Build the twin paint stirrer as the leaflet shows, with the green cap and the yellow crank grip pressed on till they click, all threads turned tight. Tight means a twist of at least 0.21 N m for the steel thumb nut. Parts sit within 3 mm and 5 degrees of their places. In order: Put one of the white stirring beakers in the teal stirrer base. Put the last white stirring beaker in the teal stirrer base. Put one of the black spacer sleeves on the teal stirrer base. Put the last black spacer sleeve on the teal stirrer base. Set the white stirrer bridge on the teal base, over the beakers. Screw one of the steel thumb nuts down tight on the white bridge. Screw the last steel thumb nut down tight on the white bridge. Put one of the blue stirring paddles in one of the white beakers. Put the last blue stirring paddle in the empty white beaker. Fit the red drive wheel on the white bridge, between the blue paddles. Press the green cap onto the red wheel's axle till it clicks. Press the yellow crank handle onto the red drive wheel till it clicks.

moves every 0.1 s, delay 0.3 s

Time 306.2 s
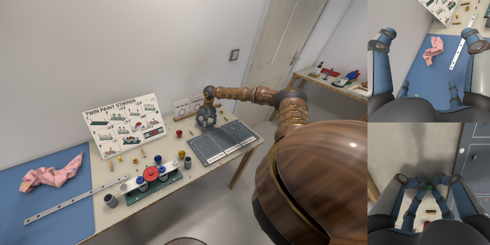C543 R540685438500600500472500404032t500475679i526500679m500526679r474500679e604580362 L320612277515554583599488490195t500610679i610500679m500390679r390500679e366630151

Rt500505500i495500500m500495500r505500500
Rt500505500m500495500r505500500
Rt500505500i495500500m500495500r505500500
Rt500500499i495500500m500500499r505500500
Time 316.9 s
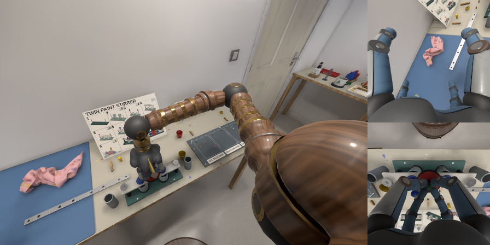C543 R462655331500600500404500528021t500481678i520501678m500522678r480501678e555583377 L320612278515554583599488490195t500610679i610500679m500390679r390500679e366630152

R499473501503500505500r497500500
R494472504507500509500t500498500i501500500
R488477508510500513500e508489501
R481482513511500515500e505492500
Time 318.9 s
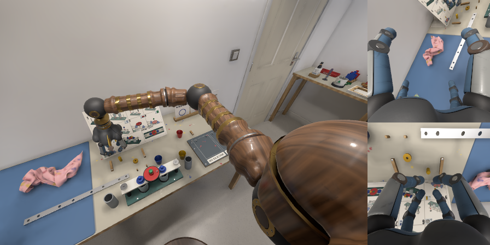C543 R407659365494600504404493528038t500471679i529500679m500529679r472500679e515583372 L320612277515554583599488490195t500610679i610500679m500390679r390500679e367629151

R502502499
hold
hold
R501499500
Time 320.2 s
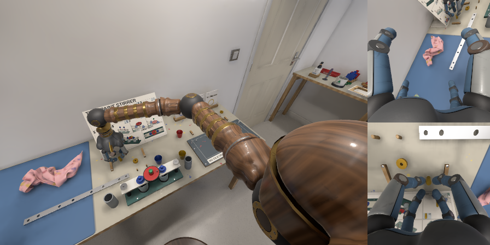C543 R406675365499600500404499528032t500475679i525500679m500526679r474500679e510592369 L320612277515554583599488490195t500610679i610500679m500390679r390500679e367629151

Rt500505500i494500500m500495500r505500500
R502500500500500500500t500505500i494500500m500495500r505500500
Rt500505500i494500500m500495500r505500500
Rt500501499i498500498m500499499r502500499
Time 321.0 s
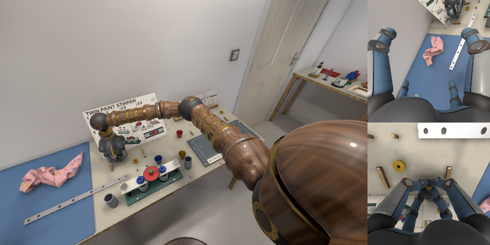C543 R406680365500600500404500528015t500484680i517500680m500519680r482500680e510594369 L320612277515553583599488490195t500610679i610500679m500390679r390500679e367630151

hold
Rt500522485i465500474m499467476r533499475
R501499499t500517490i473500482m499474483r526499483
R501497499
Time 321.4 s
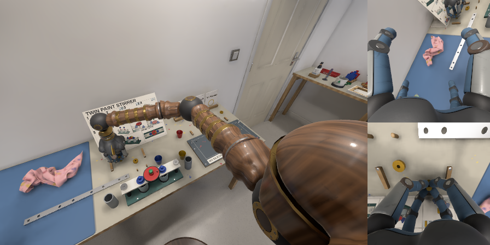C543 R406680365500600500404500528011t500486677i515500678m500517678r484501678e510594369 L320612277515554583599488490195t500610679i610500679m500390679r390500679e367630151

R502486499501500501500
R503473499502500502500t500517489r527499482
R506461497504500505500e514480509
R511454494506500509500e525477512
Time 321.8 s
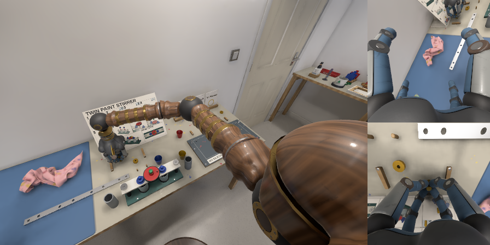C543 R406679365500600500404500528011t500486678i515500679m500517678r484500678e510594369 L320612277515554583599488490195t500610679i610500679m500390679r390500679e367630151

R518453492508500511500t500519488i471500480m500472482r528499481e535480513
R523456488509500512500t500521486i467500476m500469478r532499477e539482512
R529461485509500511500t500524484i464500473m500465475r535499474
R533464483507500509500t500525483i463501471m499464473r536499472
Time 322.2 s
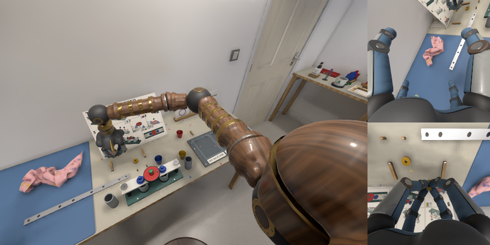C543 R409662364489599508405488528011t500486678i515500679m500517678r484500678e518586373 L320612277515553583599488490195t500610679i610500679m500390679r390500679e367630151

R536470482503500505500
R539475481e529487503
R541479480
R542483479
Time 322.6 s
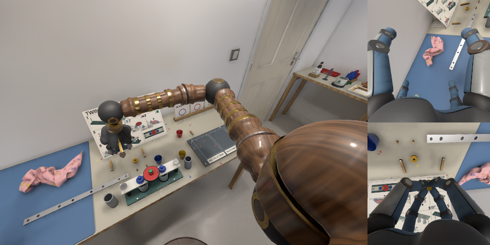C543 R421644358474594520408469525011t500486678i515500678m500517678r484500678e536578377 L320611277515553583599488490195t500610679i610500679m500390679r390500679e366629151

R544486478
R545490477e530493499
R545494478498500498500 Le501498502
R543497479497500495500
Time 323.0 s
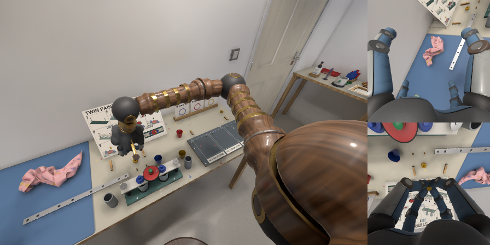C543 R439635349473594520408469525011t500486678i515500678m500517678r484500678e550573378 L320611277515553583599488490195t500610679i610500679m500390679r390500679e366629151

R538500482493500491500
R531505484490501487500
R523506489489501485500
R516508492489500486500
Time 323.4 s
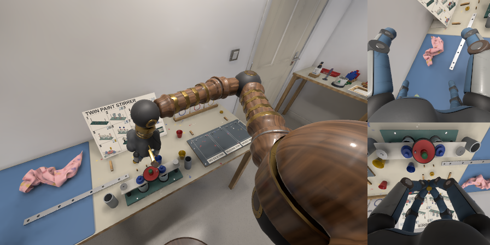C543 R457634339477596518407473526011t500486678i515500678m500517678r484500678e563570377 L320611278515553583599488490195t500610679i610500679m500390679r390500679e366629152

R510512496491500489500
R505514498495500493500t500522485i466500475m500467476r534499475
R502509499t500520487i469500479m500470480r531499479
Rt500517489i473500482m500474483r527499482
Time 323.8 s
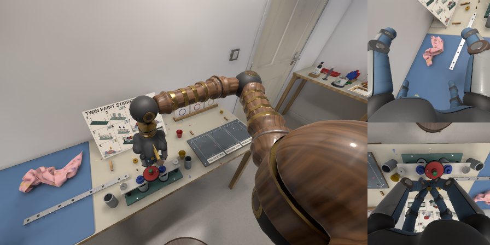C543 R467637334496600503404495529011t500486678i515500678m500517678r484500678e564570377 L320611278515554583599488490195t500610679i610500679m500390679r390500679e366629152

hold
hold
hold
hold
hold
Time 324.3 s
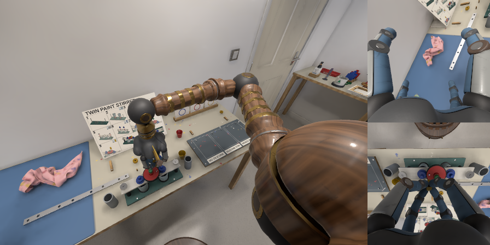C543 R468640334500600500404500529011t500486678i515500678m500517678r484500678e562572377 L320611277515554583599488490195t500610679i610500679m500390679r390500679e366629151

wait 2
R502506497500507500500
R503512496501514500500
R503515495502516500500t500519488i471501480m499472482r529499480
R503514495502515501500t500521486i468501477m499469479r532499477
R502508497501510501500t500524484i464501473m499466475r535499473
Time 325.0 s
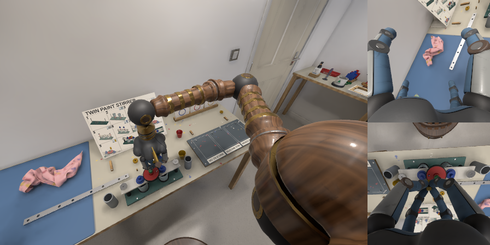C543 R468642333500600500407500536011t500486678i515500678m500517678r484500678e562573377 L320611278515554583599488490195t500610679i610500679m500390679r390500679e366629152

Rt500525483i463501472m500464474r537499472
Rt500522485i466500475m500467477r534499475
Rt500517489i473500482m500474483r527499482
hold
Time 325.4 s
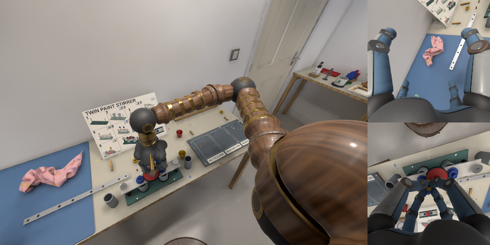C543 R468647332500600502414499552011t500486678i515500678m500517678r484500678e561577377 L320611278515554583599488490195t500610679i610500679m500390679r390500679e366629151

R502502499i473501482
R502504499
R501505499
R501505500
R501505500
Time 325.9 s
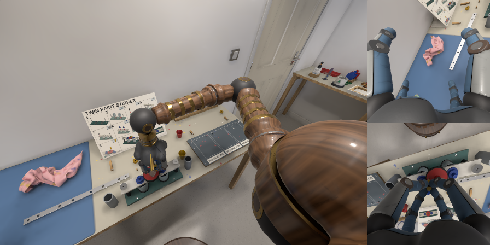C543 R468647332500600502415499552011t500486678i515500678m500517678r484500678e561577377 L320611278515554583599488490195t500610679i610500679m500390679r390500679e366629151

R502505500
R502505500
R502505500e498499500
R501505499e497499500
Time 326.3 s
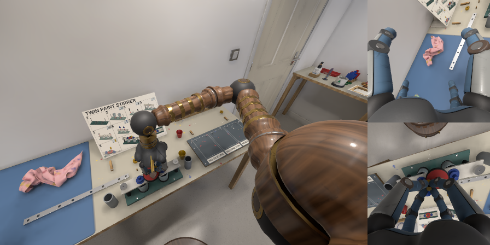C543 R468649332500600502415499552011t500486678i515500678m500517678r484500678e561579377 L320611278515554583599488490195t500610679i610500679m500390679r390500679e366629151

Re498501500
hold
R502500500
Rt500520487i469501478m499471480r531499478
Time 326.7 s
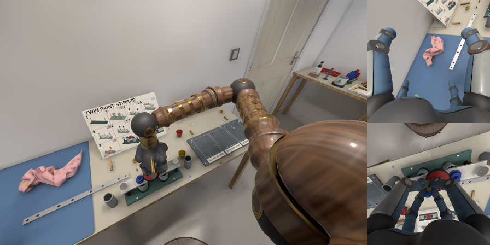C543 R468651332500600502415499552011t500486678i515500678m500517678r484500678e561578377 L320611278515554583599488490195t500610679i610500679m500390679r390500679e366629151

Rt500517489i473501482m499474483r527499482
hold
hold
R501501500
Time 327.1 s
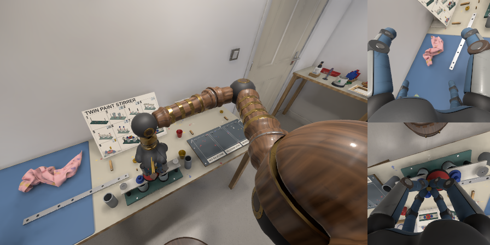C543 R468651332500600502415499552011t500486678i515500678m500517678r484500678e561579377 L320611278515554583599488490195t500610679i610500679m500390679r390500679e366629151

R501503500
R501505499t500519488i471501480m500473482r529499480
R501506500t500521486i468501477m500469479r532499477
R501506500t500523484i465501473m500466475r535499473
Rt500524483i463500472m499464474r537499472
Rm500465474
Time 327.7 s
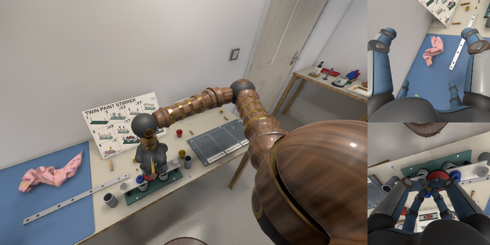C543 R468652332500600502415499552011t500486678i515500678m500517678r484500678e561579377 L320611278515553583599488490195t500610679i610500679m500390679r390500679e365629152

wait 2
R501502500
R501499500
R500498503
R499498506
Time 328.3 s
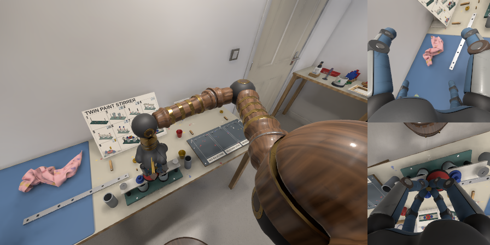C543 R468652332500600502415498552011t500486677i514500678m500516677r484500678e561579377 L320611278515553583599488490195t500610679i610500679m500390679r390500679e365629152

R499498505
R500498503
Ri463503472m497465475
R501498501
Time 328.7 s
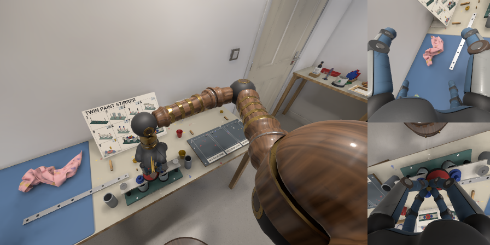C543 R468651333500600502414499552011t500486678i515499678m502516677r485501678e562579377 L320611278515554583599488490195t500610679i610500679m500390679r390500679e366629152

hold
hold
R501499501t500513493i480502488m498481489r520498488
R501500501t500499500i499500500m500499500r501500500
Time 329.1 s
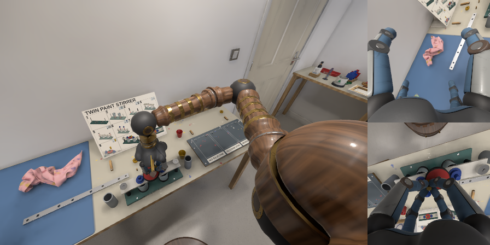C543 R468651334500600502414499552011t500486677i515499678m502516678r485501678e562579377 L320611278515554583599488490195t500610679i610500679m500390679r390500679e366629152

R501501500i501500500m500501500r499500500
Rt500499499i501500499m500501499r499500499
Rt500499499i501501499m500502499r499500499
Rt500498499i502501499m500502499r498500499
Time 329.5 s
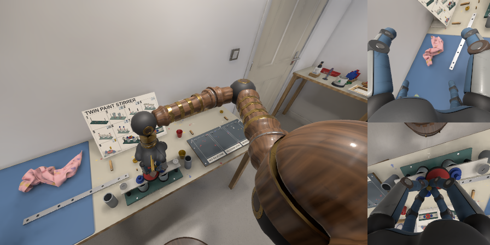C543 R468651334500600502415499552013t500485678i516499679m502517678r484501678e562579377 L320611278515554583599488490195t500610679i610500679m500390679r390500679e366629152

Rt500493500i508501500m499508500r493500500
Rt500493501i510502500m498507501r492499500
Ri510502501m498504501r494499501
R501496500i509503502m499501501
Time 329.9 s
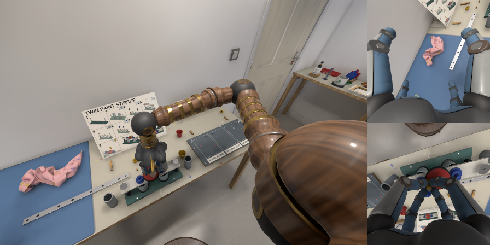C543 R467652334500600502415499552017t500482678i518498678m502519677r482501678e562579377 L320611278515554583599488490195t500610679i610500679m500390679r390500679e366629151

R501485500i507503502
R501475499i504503502
R499471499i499501500e494481502
R497472499501499500500i496499500 Le499500501
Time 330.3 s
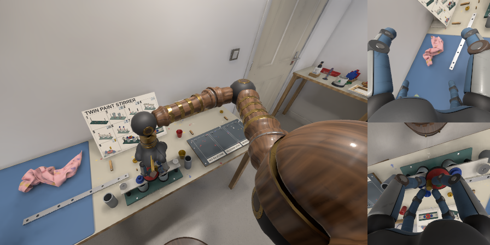C543 R467651334500600502415499552030t500476678i527499678m500525678r475500678e561579377 L320611278515554583599488490195t500610679i610500679m500390679r390500679e366629151

R495477499503495503500i495499499
R494483499505491506500
R494488499506489507500
R492486500506488507500
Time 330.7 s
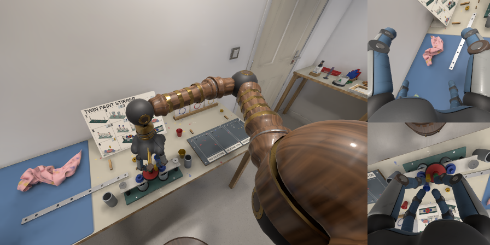C543 R466638334500600503414498551030t500475679i529501679m500525679r474500679e560569378 L320609277515554583599488490195t500610679i610500679m500390679r390500679e365628151

R491487499506488507500
R491489498506490507500
R495494499504494504500
hold
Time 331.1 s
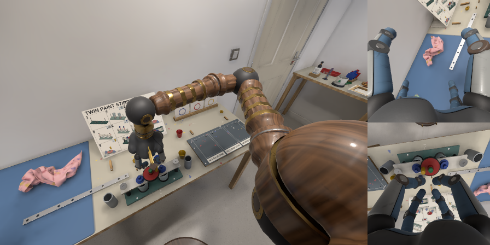C543 R462633334489599511408486537030t500475679i526500679m500525679r474500679e561567378 L320611278515553583599488490195t500610679i610500679m500390679r390500679e366629151

hold
hold
hold
hold
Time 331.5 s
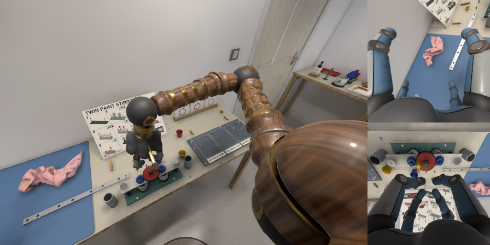C543 R459630334482597515406479526030t500475679i526500679m500525679r474500679e561566378 L320611278515553583599488490195t500610679i610500679m500390679r390500679e366629152

hold
hold
hold
hold
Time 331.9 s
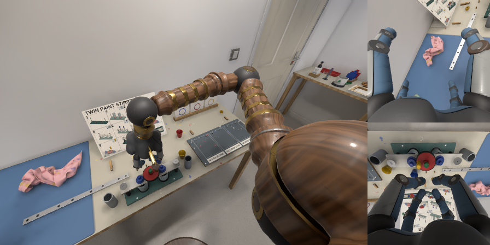C543 R459630334482597515406479527030t500475679i526500679m500525679r474500679e561566378 L320611278515554583599488490195t500610679i610500679m500390679r390500679e366629151

hold
hold
hold
hold
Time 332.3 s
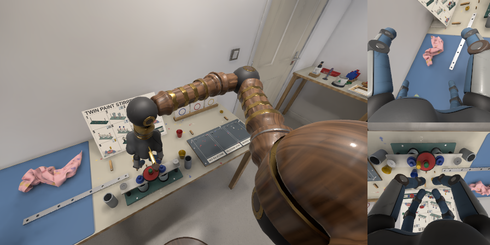C543 R459630334482597515406479527030t500475679i526500679m500525679r474500679e561566378 L320611278515554583599488490195t500610679i610500679m500390679r390500679e366629151

done
